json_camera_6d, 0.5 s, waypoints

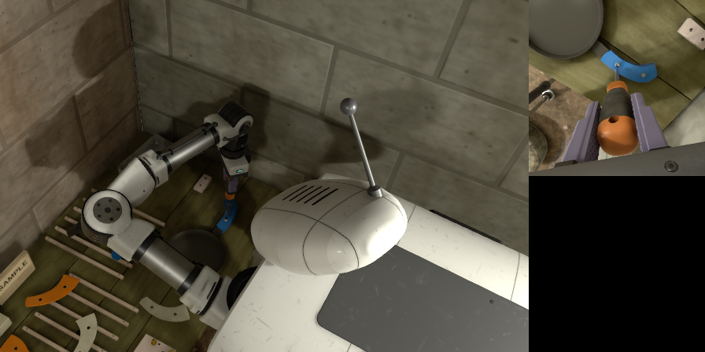R -89 16 1362, -10 65 76, -35 -73 58, 30. Base. Camera 1237, 9 -65 -76
{"arm": {"position": [-0.089, 0.016, 1.362], "rotation": [-0.930, 0.209, -0.301, -0.352, -0.735, 0.580], "gripper": 0.030}, "base": [0.000, 0.000, 0.000]}

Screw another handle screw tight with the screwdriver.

{"arm": {"position": [-0.091, 0.014, 1.363], "rotation": [-0.068, 0.756, -0.651, -0.993, -0.117, -0.033], "gripper": 0.021}, "base": [0.000, 0.000, 0.000]}
